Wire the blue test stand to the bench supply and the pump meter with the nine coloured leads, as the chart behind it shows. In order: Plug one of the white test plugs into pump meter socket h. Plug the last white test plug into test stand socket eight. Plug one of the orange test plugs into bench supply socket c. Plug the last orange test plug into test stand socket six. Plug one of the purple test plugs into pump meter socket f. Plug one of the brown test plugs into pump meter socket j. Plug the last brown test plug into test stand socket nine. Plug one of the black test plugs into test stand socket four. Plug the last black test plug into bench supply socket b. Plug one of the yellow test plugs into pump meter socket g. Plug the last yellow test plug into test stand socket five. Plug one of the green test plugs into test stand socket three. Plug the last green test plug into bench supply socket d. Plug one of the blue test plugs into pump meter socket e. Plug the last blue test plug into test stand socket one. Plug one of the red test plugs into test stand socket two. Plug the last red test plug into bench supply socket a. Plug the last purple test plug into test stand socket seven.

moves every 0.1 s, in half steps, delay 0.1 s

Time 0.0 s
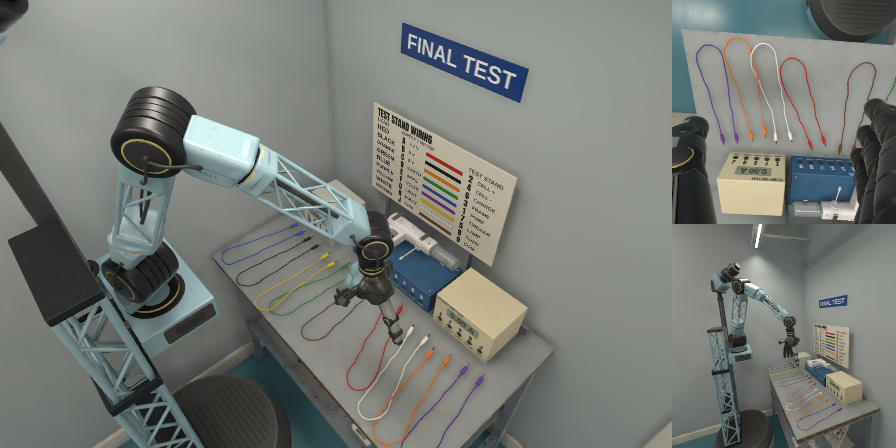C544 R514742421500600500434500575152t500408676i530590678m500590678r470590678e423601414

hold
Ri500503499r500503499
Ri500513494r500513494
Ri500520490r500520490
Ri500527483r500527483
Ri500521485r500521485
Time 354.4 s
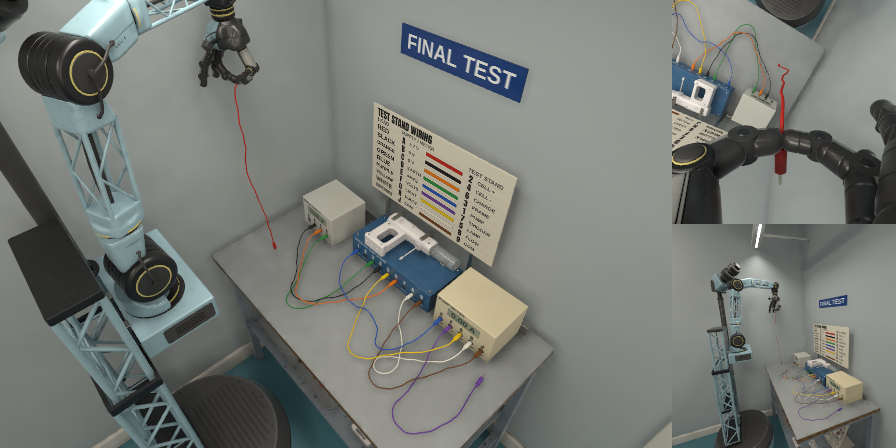C544 R425649553500600500409500542000t500487658i530595676m500507660r470596676e377588448

hold
hold
hold
R507504484
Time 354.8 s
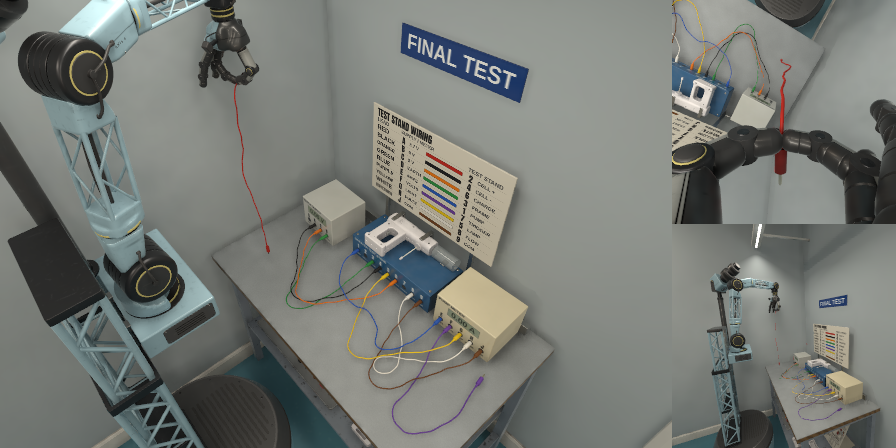C544 R425649553500600500409500542000t500487658i530595676m500507660r470596676e377588448

R515512466
R526536439500502500500
R532562421500504500500
R533588419500506500500
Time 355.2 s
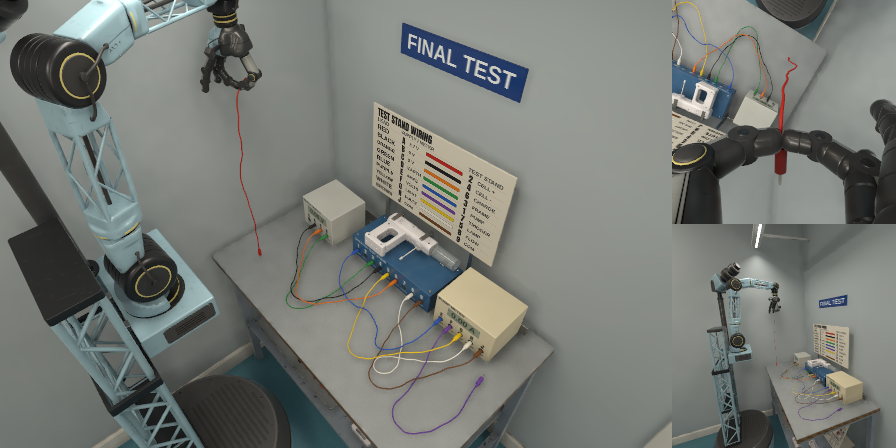C544 R428652547500600500409500542000t500487658i530595676m500507660r470596676e374588445

R530604425500508500500
R526614435500510498500
R526618439500510498500
R524618439500512498500
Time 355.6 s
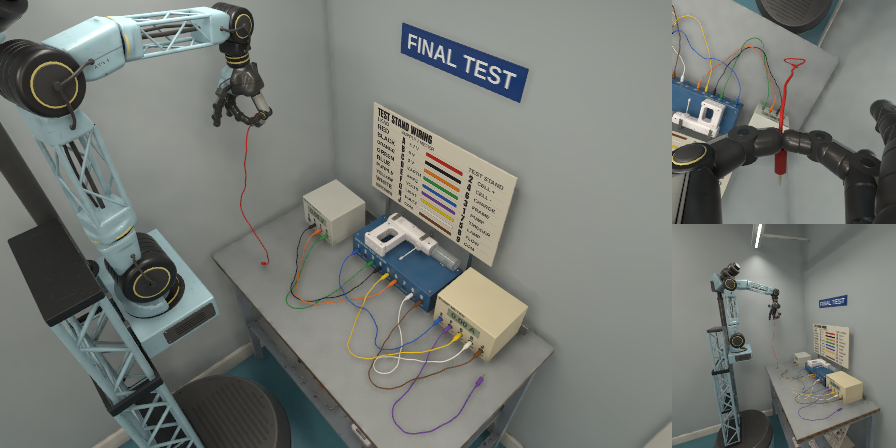C544 R434673532500600500412500547000t500487658i530595676m500507660r470596676e368588438

R524618439500512500500
R524618441500510500500
R526618441500510498500
R530620445500510498500
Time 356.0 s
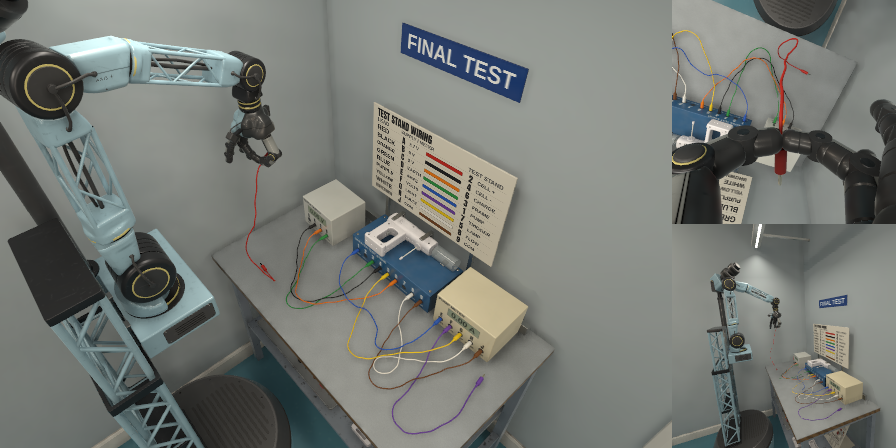C544 R440698519499600500416499554000t500487658i530595676m500507660r470596676e368588438

R534620451502510498500
R543620461502512498500
R551618470500512498500
R561618482500512498500
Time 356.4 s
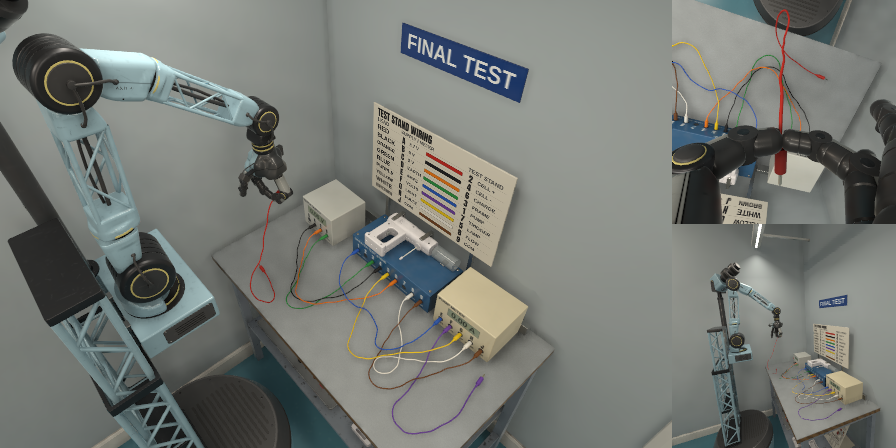C544 R447723509500600501420499560000t500487658i530595676m500507660r470596676e377588444

R568616492500510498500
R570614496500510498500
R570610498502512498500
R568608504502510498500
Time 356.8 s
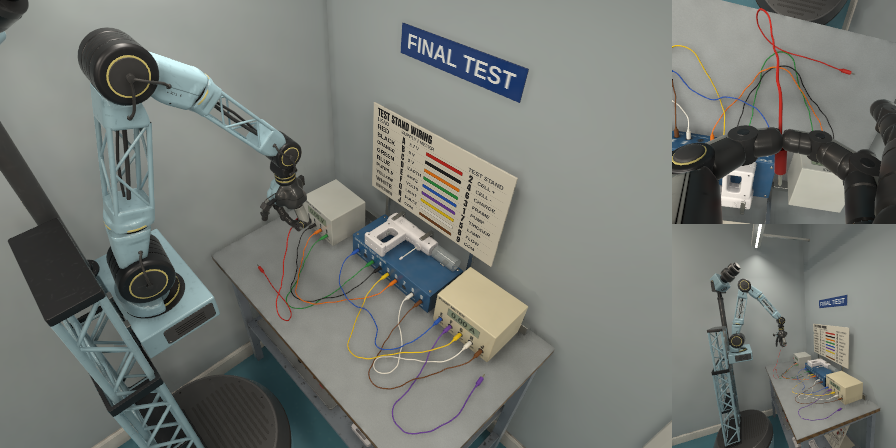C544 R460747507500600500425500567000t500487658i530595676m500507660r470596676e400592457

R566606508502510496500
R563606516500508496500
R561604524500506498500
R559606532502506498500
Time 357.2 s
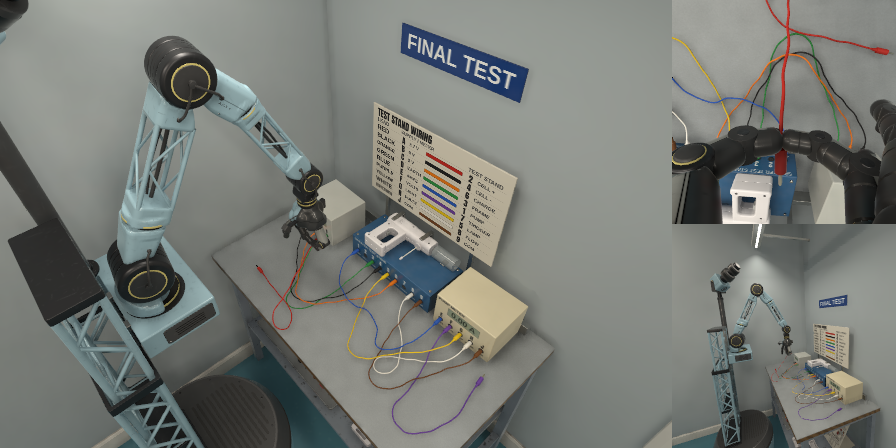C544 R473770508500600501430500572000t500487658i530595676m500507660r470596676e423603470

R557608538
R555608544502504498500
R554608550
R556608552500502498500
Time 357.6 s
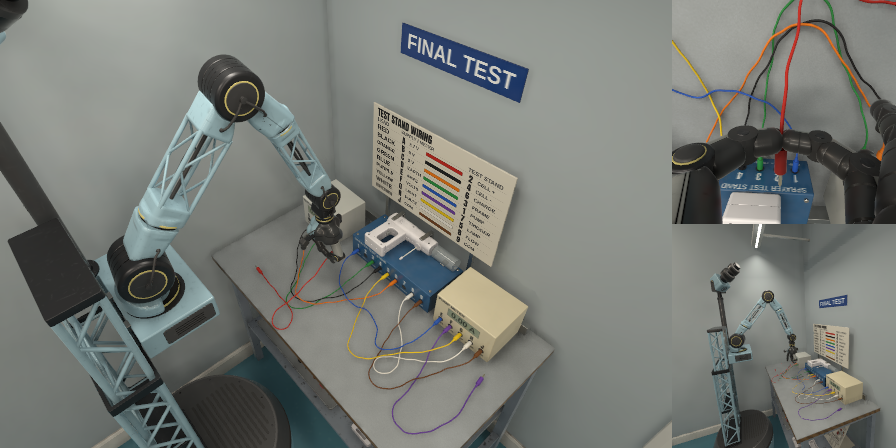C544 R484792515500600501433499574000t500487658i530595676m500507660r470596676e442620483

R558608554502502496500
R558600554e554598558
R556584550502502498500
R547560543
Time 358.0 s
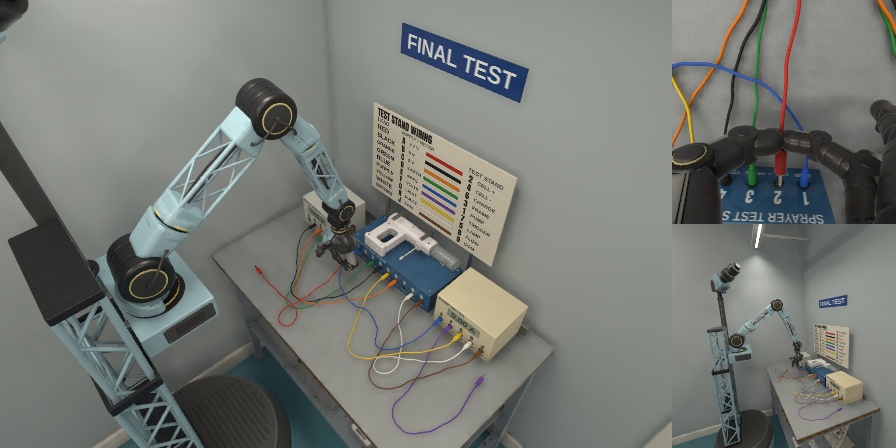C544 R496814525501600501434500575000t500487658i530595676m500507660r470596676e456640495

R535534531
R523516521
hold
hold
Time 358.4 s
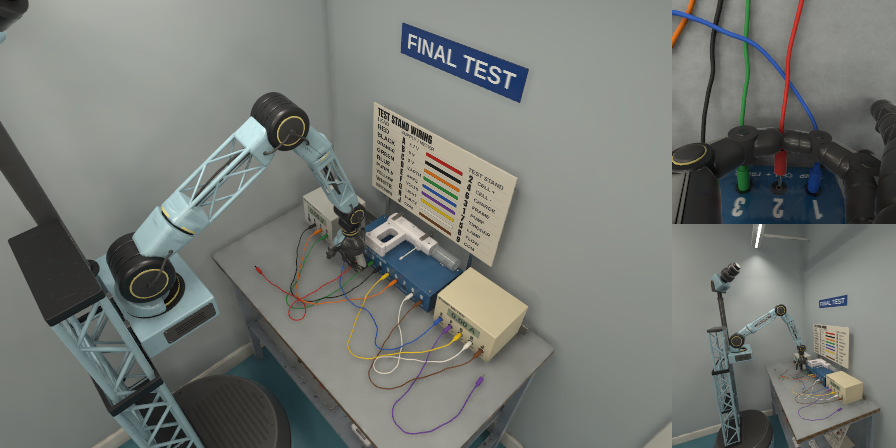C544 R503823532501600501435500576000t500487658i530595676m500507660r470596676e461650499

hold
R500504500
R500508500
hold
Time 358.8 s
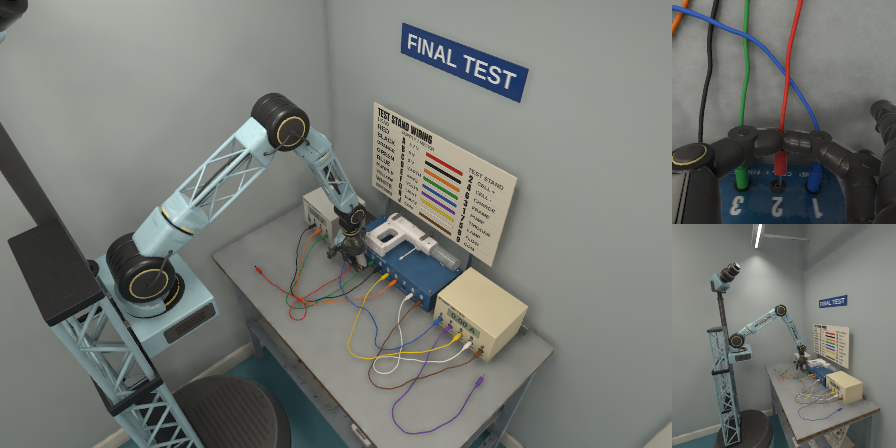C544 R504823532501600502435500576000t500487658i530595676m500507660r470596676e461651500

R500502500
hold
hold
R502498500t500507496i500499500m500489493r500499500
R504496500498500500500
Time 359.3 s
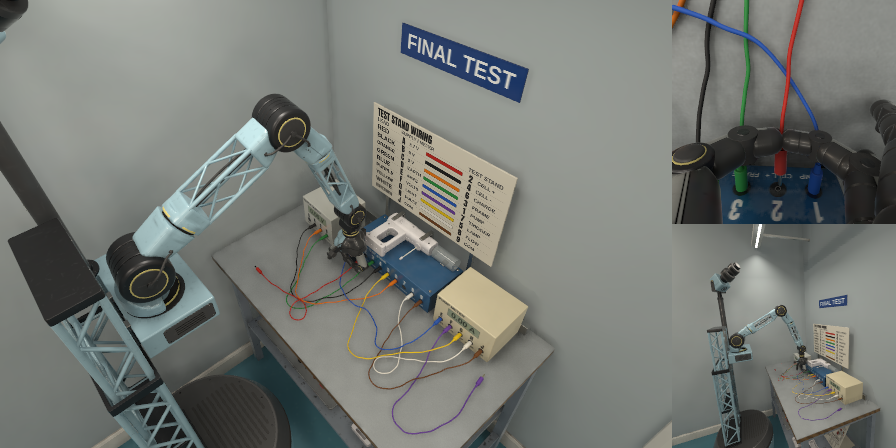C544 R504824532501600502435500576000t500487658i530595676m500507660r470595676e461651500

R506498502m500490494
R506502506t500506497
R508506506m500491495
R508506508
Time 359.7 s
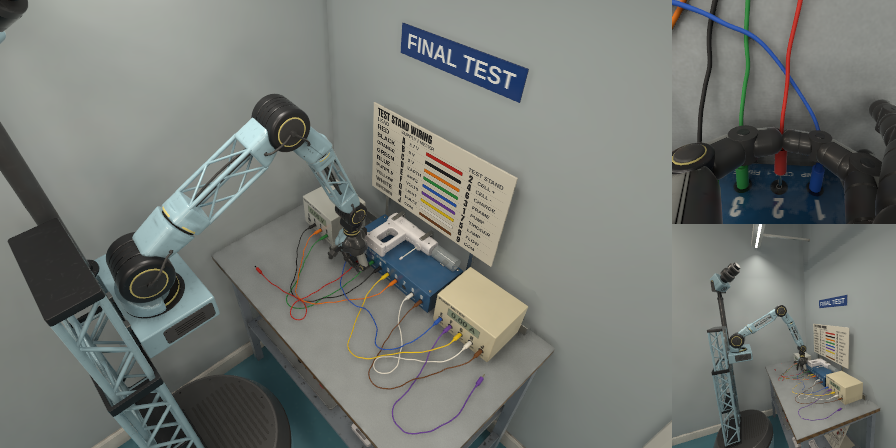C544 R505824533501600501435500576000t500487658i530594676m500507660r470594676e461651500

R508504508
R508500508
hold
R506494506
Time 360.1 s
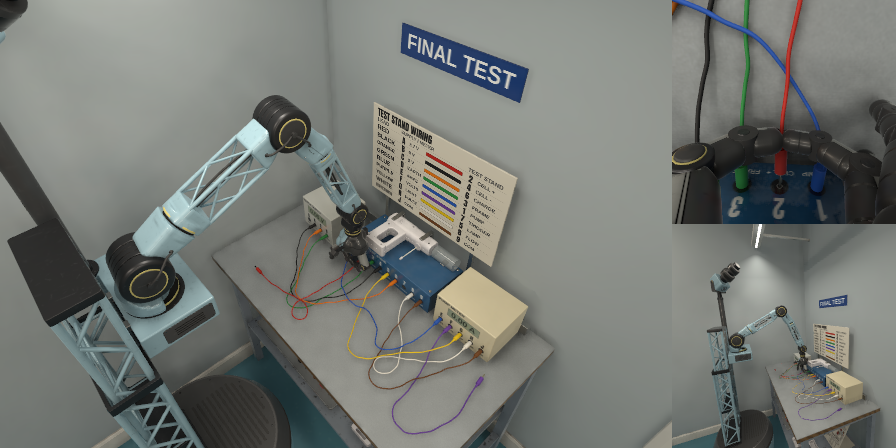C544 R506824533501600501435500576000t500487658i530594676m500507661r470594676e462653501

R506490506
R506486506
R504488506
R504488506
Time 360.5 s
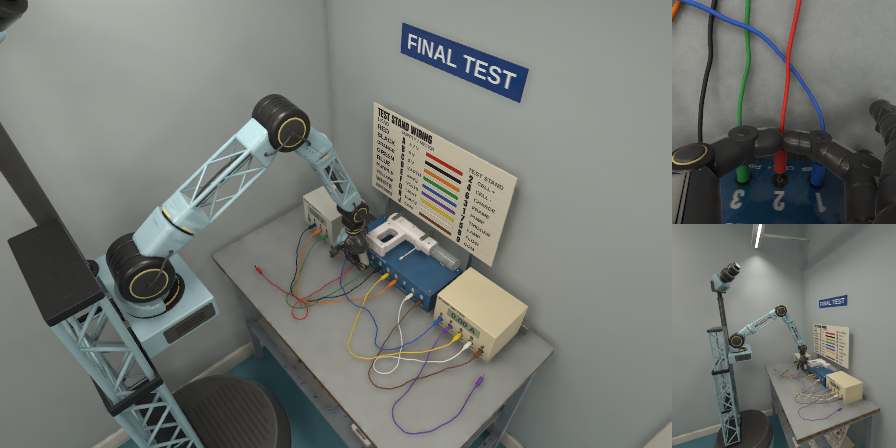C544 R506823534501600501435500576000t500487658i530594676m500507661r470594676e461652501

R504492506
R504494504
hold
hold
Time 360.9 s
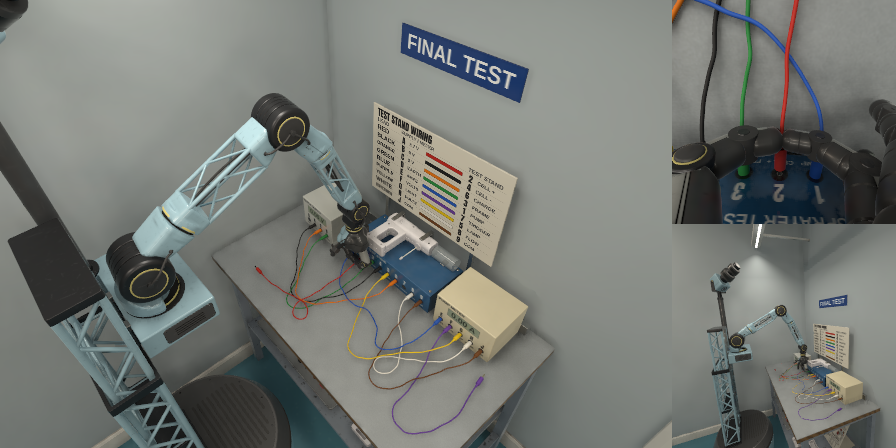C544 R507821534501600500435500576000t500487658i530594676m500507661r470594676e461651500

R502498504502498498500
R504498506504496496500
R508498506504494496500
R508498506504492496500
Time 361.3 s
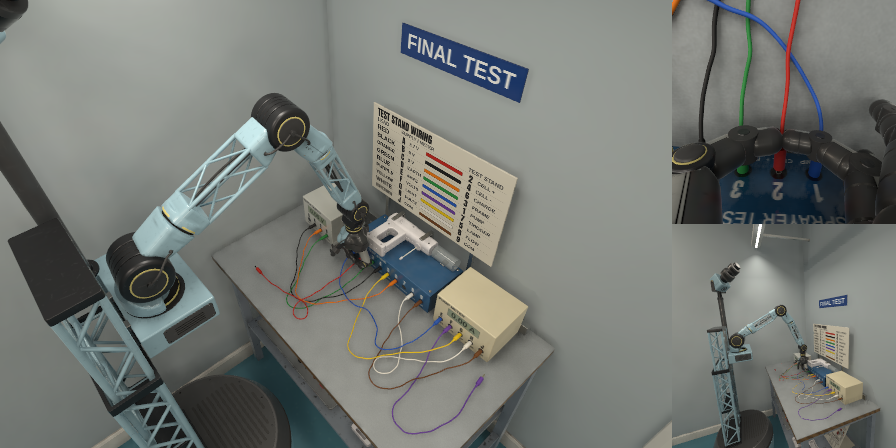C544 R507821535502600502434500575000t500487659i530594676m500507661r470594676e461651500

R510498508504492494500
R512498510506492494500
R514498512506492494500
R516498511506492494500
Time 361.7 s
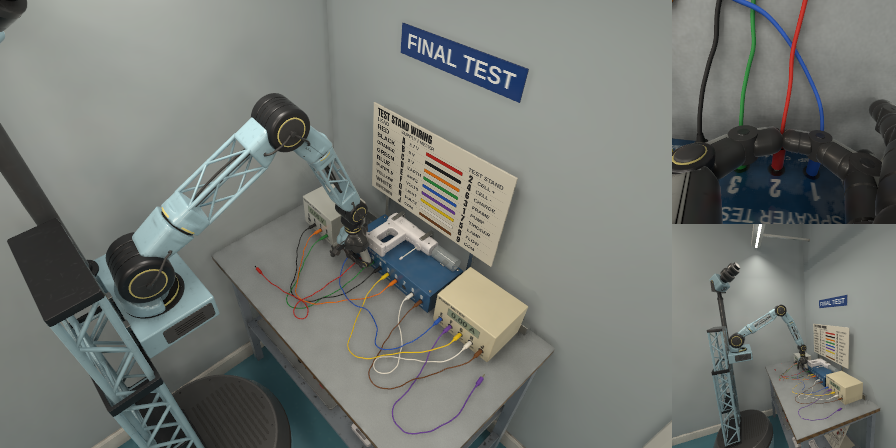C544 R507822535505600505430500571000t500487659i530594676m500507661r470594676e461650499

R516498513
R516498513504496498500
R518498513
R500500498500500498500
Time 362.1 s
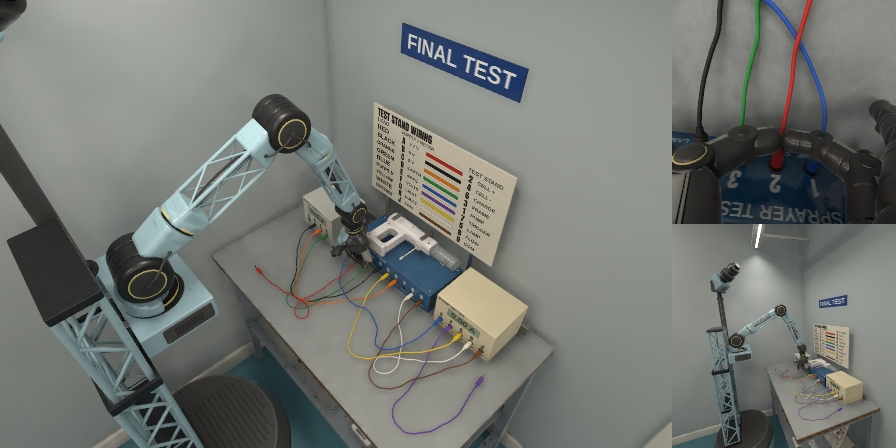C544 R508821536506600507427500569000t500487659i530594676m500508661r470594676e462650497

hold
R498502500500500500500
hold
hold
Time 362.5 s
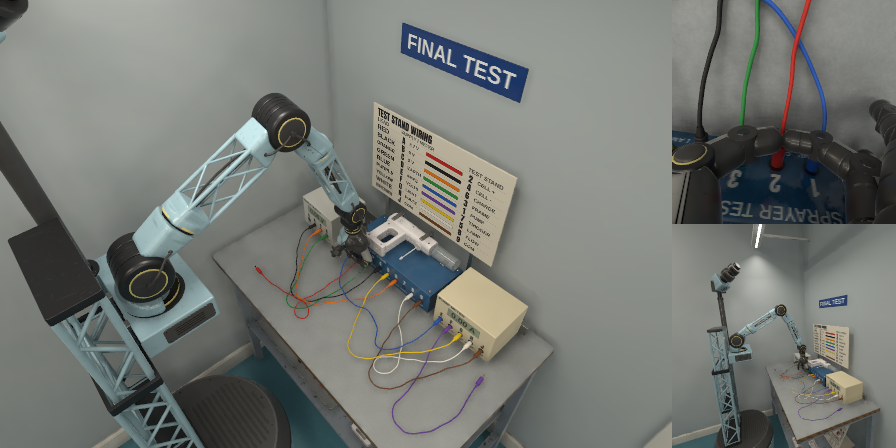C544 R508821536507600507428501569000t500487659i530594676m500508661r470595676e462650498

hold
R500500500t500505496i500503499m500493495r500503499
Rt500499498i500513493m500501498r500514493
Rt500493498i500525485m500510499r500519489
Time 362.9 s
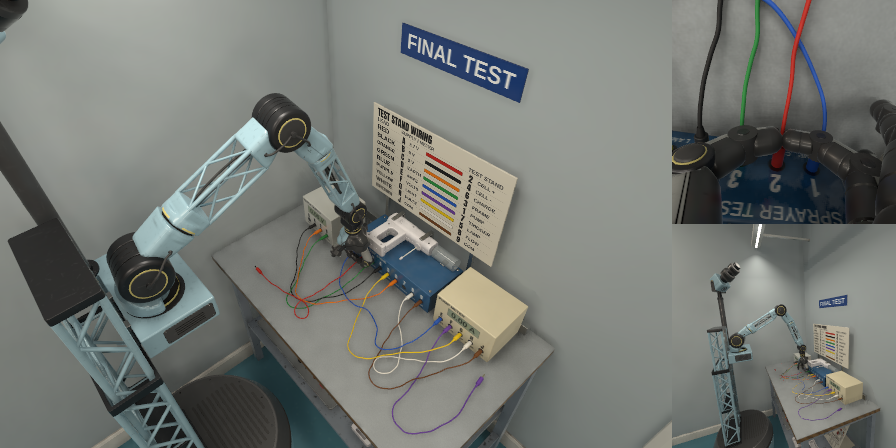C544 R508821536507600507428501569000t500487659i530596675m500508660r470596675e462650498

Rt500491499i500521487m500513500r500521487
Rt500491500i500514490r500518487
Rt500492501i500509493
hold
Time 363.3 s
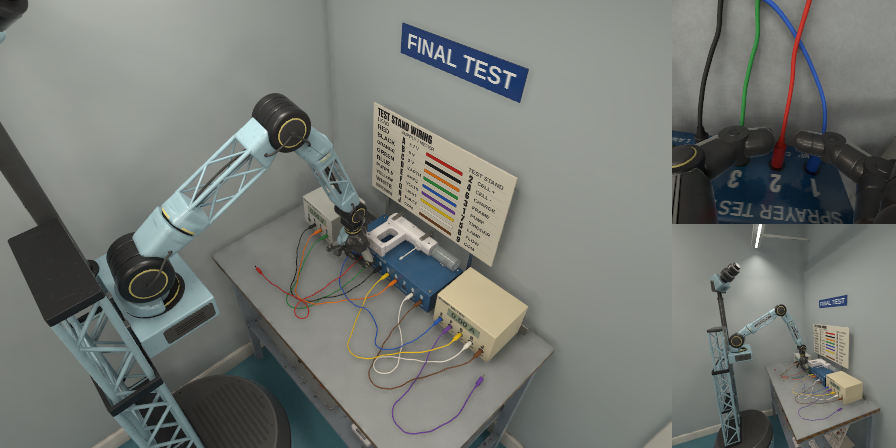C544 R508821536507600507428501569018t500478658i530620661m500520660r470622660e462650498

Rt500498500r500503497
hold
Rt500500501
R500494498r500503497
R496482496
R496480494t500501500
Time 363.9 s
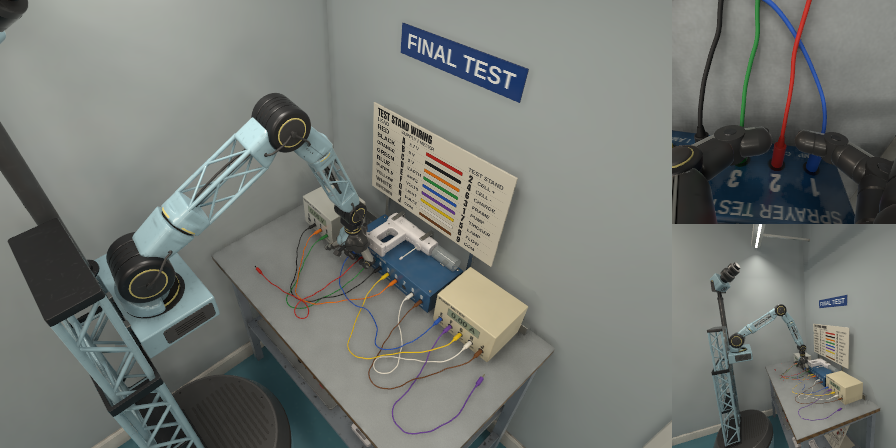C544 R508821536507600507428501569022t500476658i530625657m500521660r470622659e462649498

Rr500504496
R500496500
Rt500501500
hold
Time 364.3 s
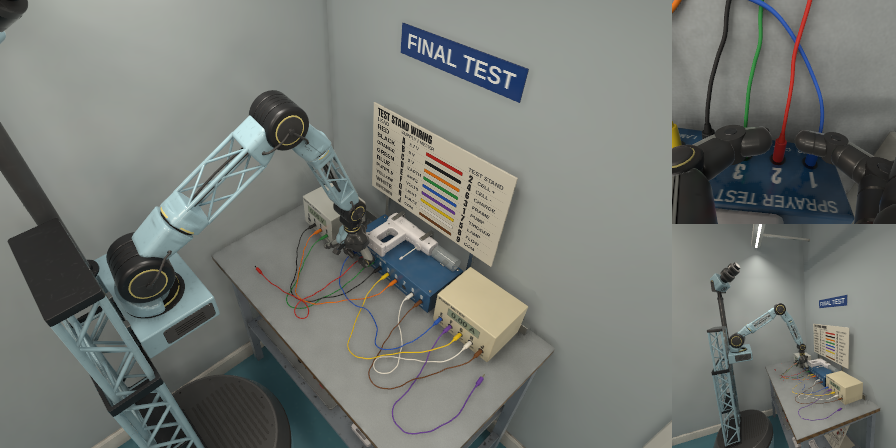C544 R508818535507600507428501569021t500476658i530625657m500521660r470622659e461647496

hold
R500484500
R500462500
R500428500
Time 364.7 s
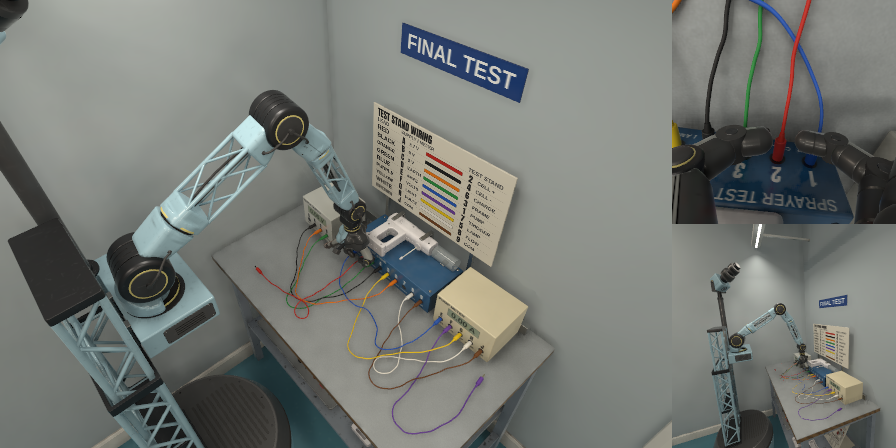C544 R508817535507600507428501569021t500477658i530625657m500521660r470622659e460646496

R498402498500498500500
R492386498500496500500
R482386497500492502500
R458400495500480502500
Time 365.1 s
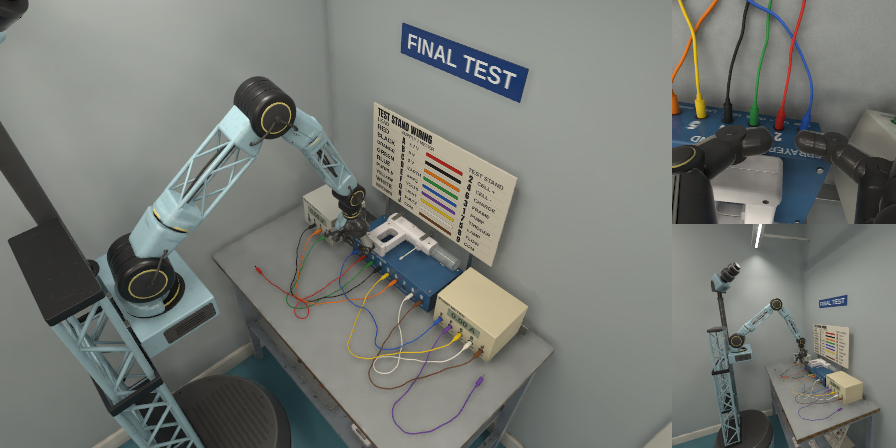C544 R507799535508599507427501568021t500477658i530625657m500521660r470622659e453633490

R434420494498468502500e447432460
R408448491498456502500e451444468
R392472491498448502500
R386490490496444502500
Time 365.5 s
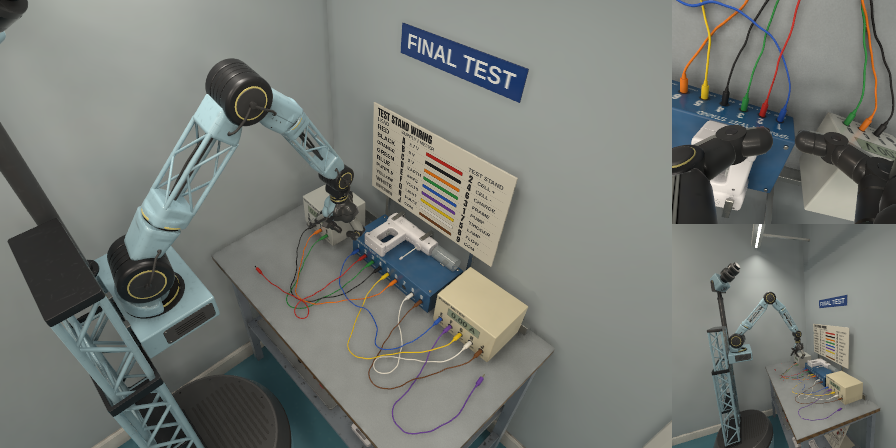C544 R495782534506599508414501551021t500477658i530625657m500521660r470622659e443619481

R384496490496444502500
R382500490496444502500
R382500490498444502500
R382500490498444502500
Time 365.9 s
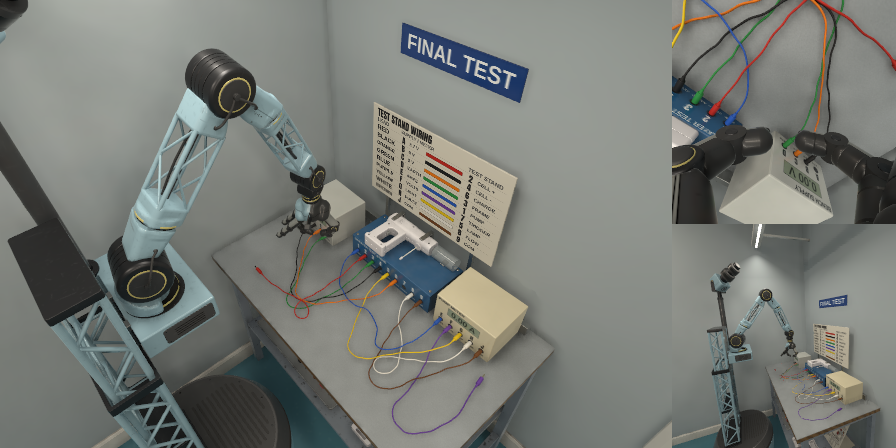C544 R471781531502600507401501514021t500477658i530625657m500521660r470622659e435612478

R382500490496444502500
R382500490496444502500
R384504490496444502500
R386514490498446502500
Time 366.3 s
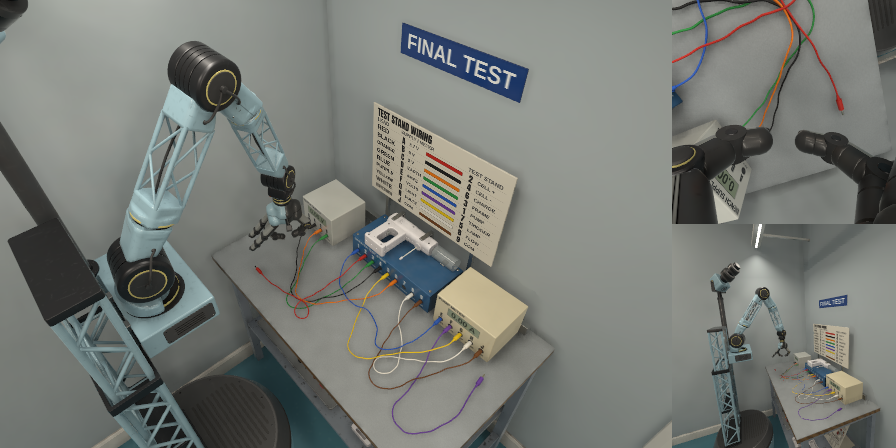C544 R446781529500600506404501473021t500477658i530625657m500521660r470622659e428608477

R392530491498450502500
R414552495498460500500
R438570496498470500500e497540586
R462580497498482500500e505552592
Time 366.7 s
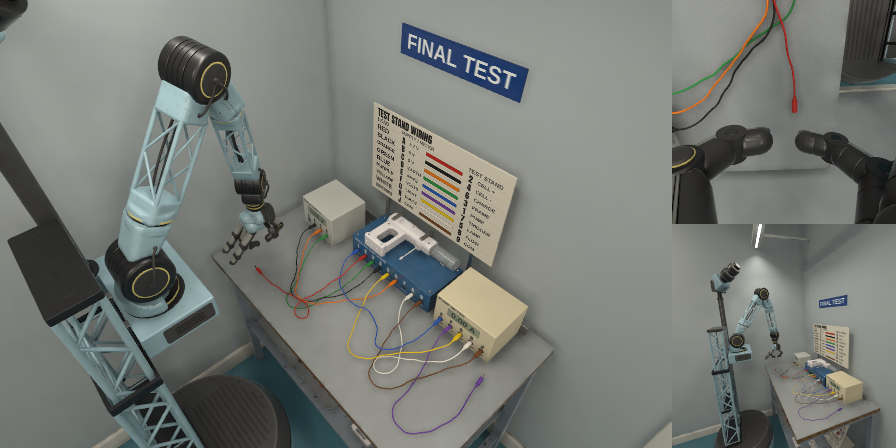C544 R425787527498600504419501441021t500477658i530625657m500521660r470622659e422608486

R482582497500492500500
R494568498
R498546500500500500500
R500522500
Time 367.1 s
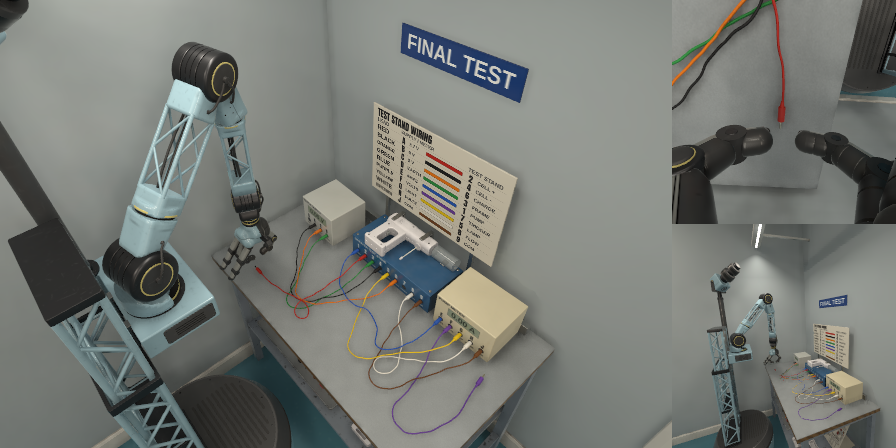C544 R419803527498600503425500434021t500477658i530625657m500521660r470622659e420619506

R502508498
hold
hold
R500502500
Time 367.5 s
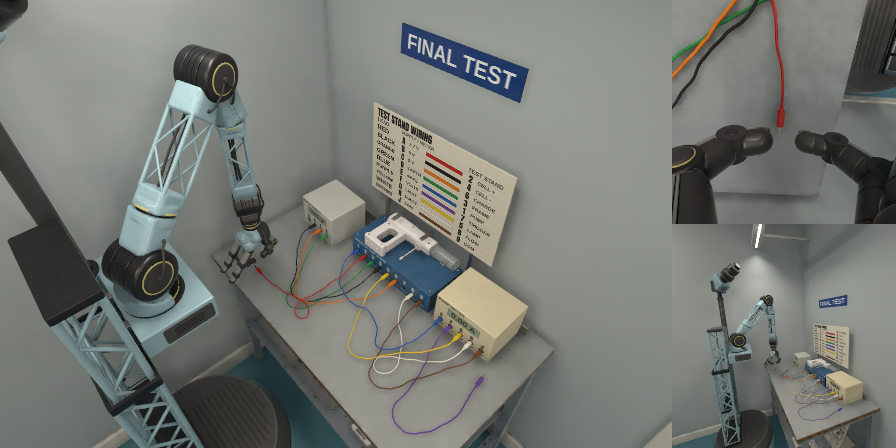C544 R419806527498600503424500435021t500477658i530625657m500521660r470622659e419622510

R500514502
R500530504
R500556504500502500500
R498574504500504500500
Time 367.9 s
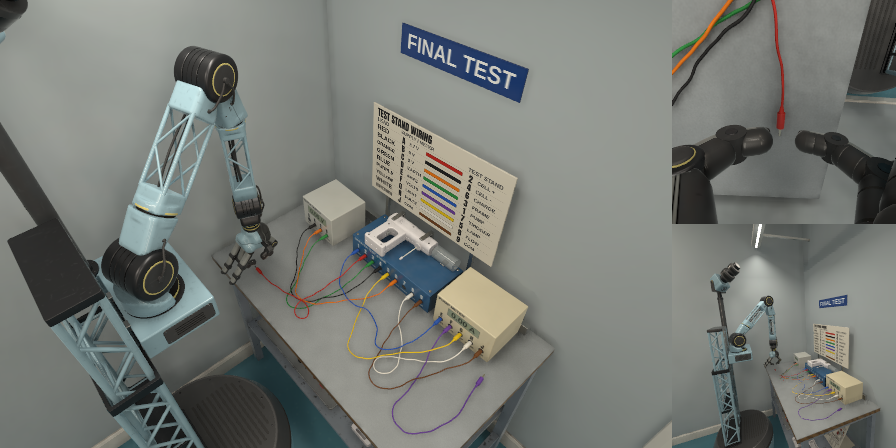C544 R419809527498600503424500435021t500477658i530625657m500521660r470622659e418625514

R498580504
R500572504
R500552500
R500532498
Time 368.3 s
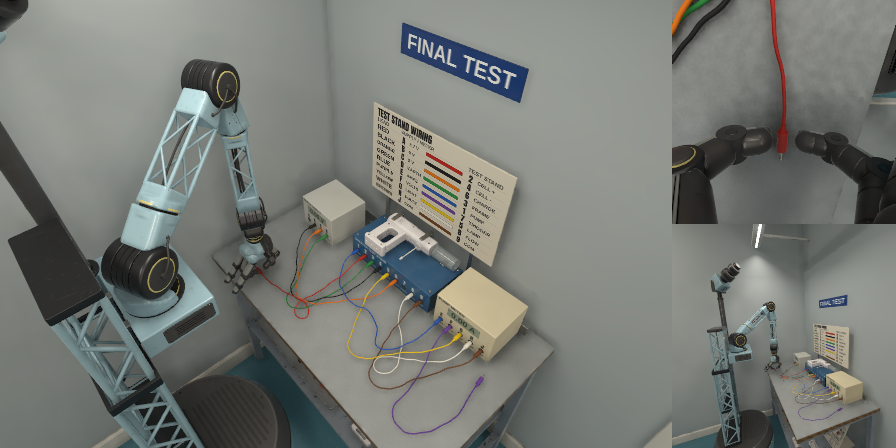C544 R419824528497600503423499436021t500477658i530625657m500521660r470622659e414640530

R500514500
hold
hold
hold
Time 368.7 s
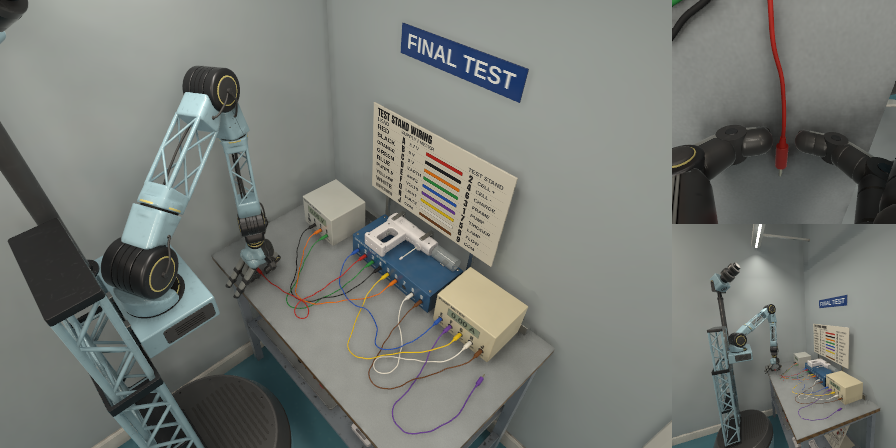C544 R419829528497600503423500436021t500477658i530625657m500521660r470622659e412645535

Rt500503500m500497500r500503498
Rt500505500m500495500
Rm500495500
Rt500504500m500495500
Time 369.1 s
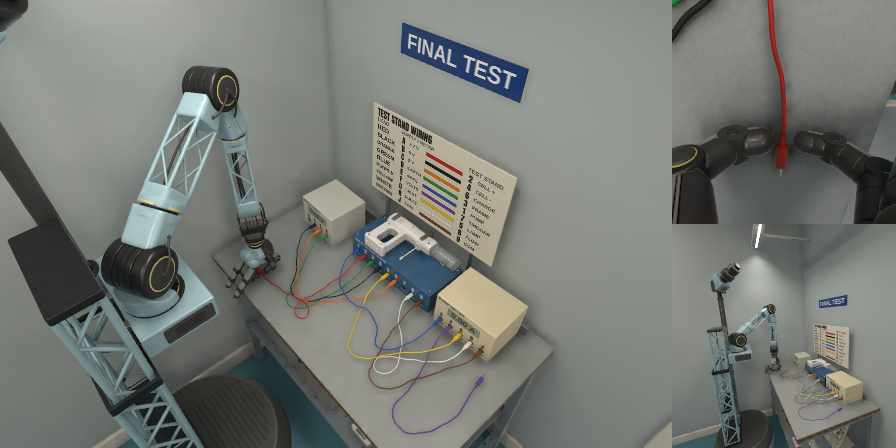C544 R419829528497600503423500436016t500479658i530625657m500518660r470623658e412645535

Rt500503500m500495500
Rt500503500m500495500
Rt500504500m500495500
Rt500504500m500495500
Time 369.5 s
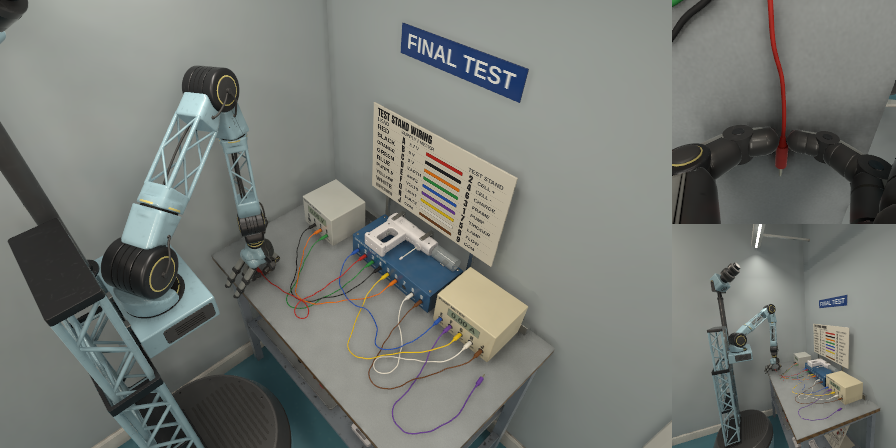C544 R419829528497600503423500436006t500483658i530625657m500512660r470625657e412645535

Rt500505500m500495500
Rt500505500m500497500
Rt500501499m500498499
Rt500503497i500498502m500494496r500496503
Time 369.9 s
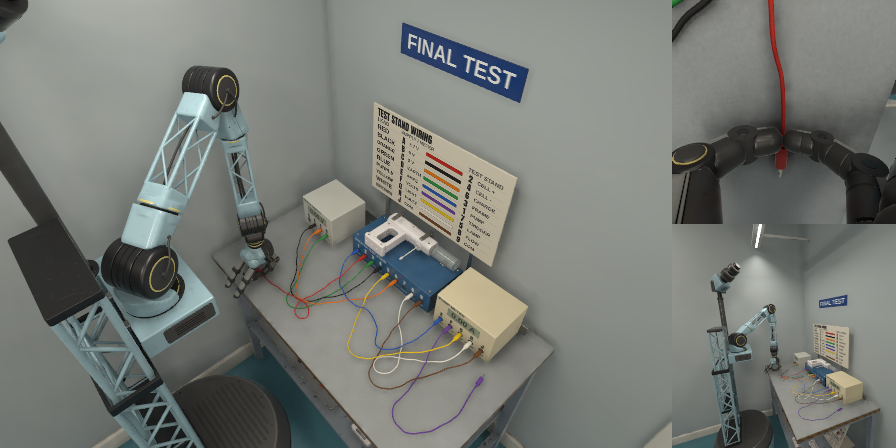C544 R419829528498600503423500436000t500487659i530625657m500509661r470625657e412645535

Rt500503497i500496504m500493496r500493506
Rt500504497i500494505m500492496r500493506
Rt500505497i500494505r500493505
R500490500i500494505m500491495r500492506
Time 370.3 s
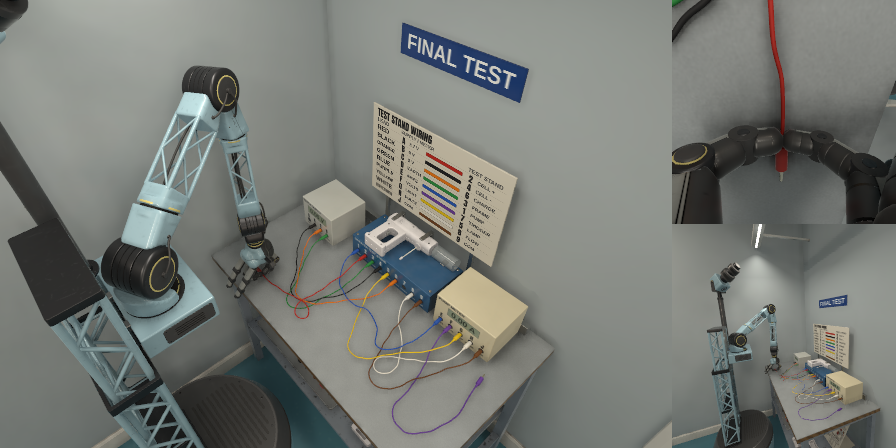C544 R419829528498600503423500436000t500487658i530621661m500508660r470619662e412645535

R500474500t500506497i500493505m500490495r500492505
R500446500i500495504m500490494r500492505
R500418498t500507496i500496503m500489493r500492505
R498404498i500496503m500488493r500493504
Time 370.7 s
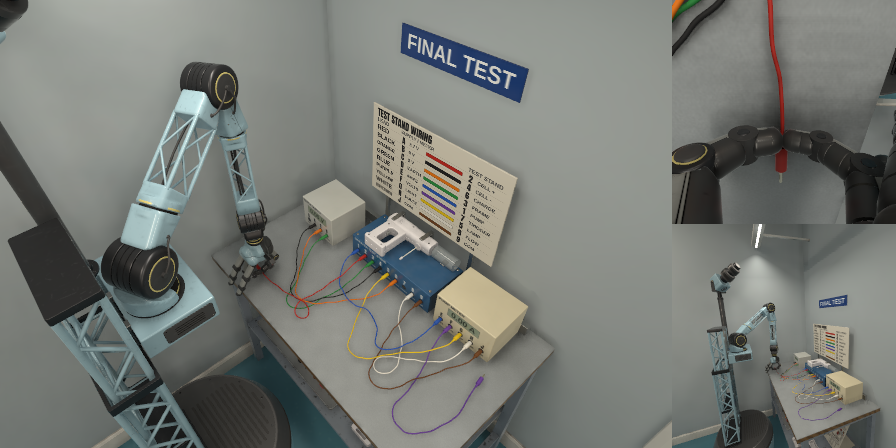C544 R419823528498600503423500436000t500487658i530613667m500508661r470609668e413639530

R500408498t500508495i500498502r500493504
R500416500i500498501m500487492r500493504
R502418500e539436389
R500418500i500499501r500495503e531442391
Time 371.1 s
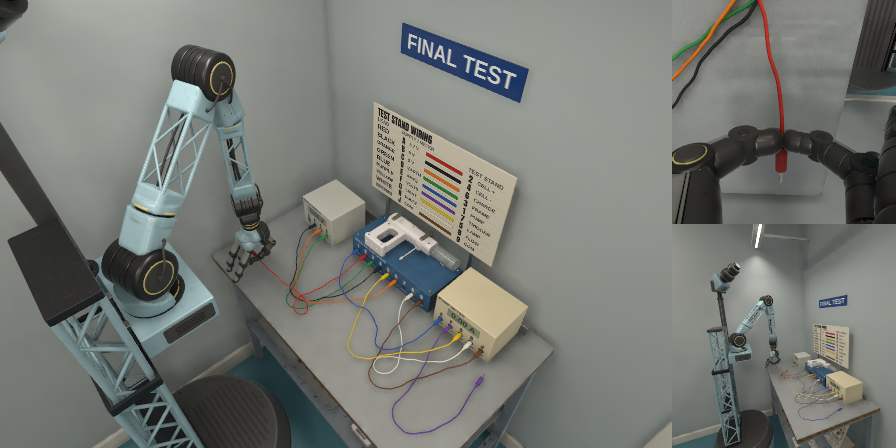C544 R419805528498600503423501436000t500487658i530610669m500508661r470601673e418621509

R498420498e523448393
R500422500e517454393
R502420500e507456398
R502420498e495458404
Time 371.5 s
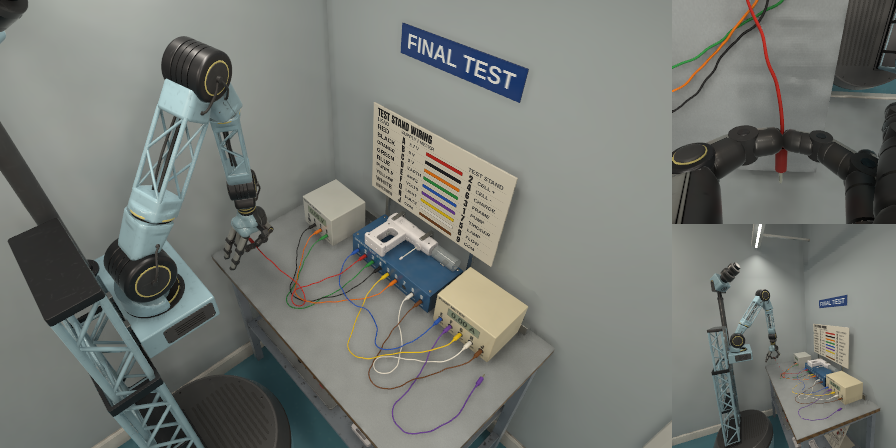C544 R419788528498600503423501436000t500487658i530608670m500508661r470596676e421609488

R504422494e487460410
R510426488e481464413
R517428483e473466417
R529442471e474472425
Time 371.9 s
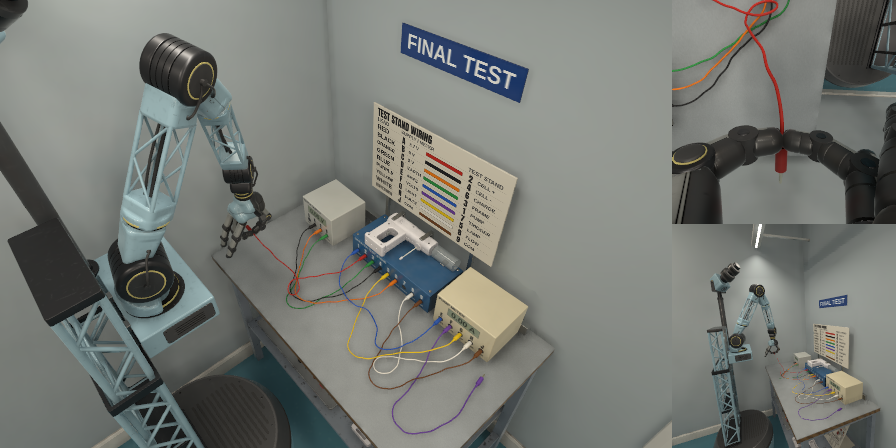C544 R420771526498600503423501436000t500487658i530608670m500508661r470596676e418600469

R543456457e478478433
R552474444
R558488438
R548500444
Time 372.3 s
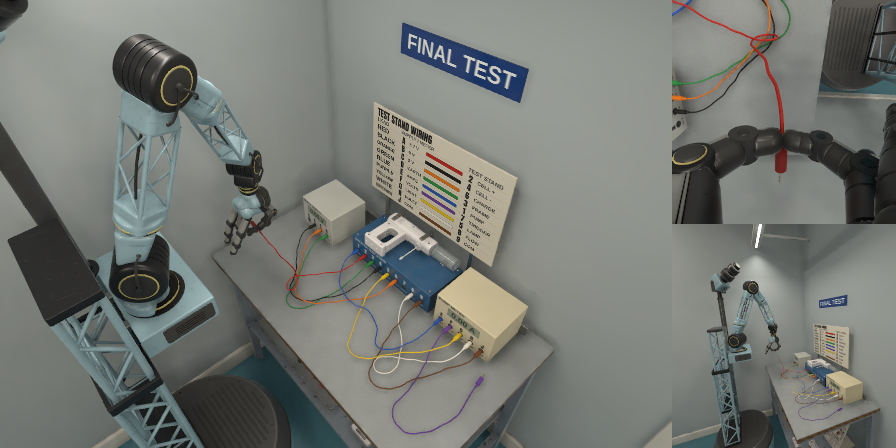C544 R428761518498600503423500436000t500487658i530608670m500508661r470596676e413595455

R535502461
R519502479
hold
hold
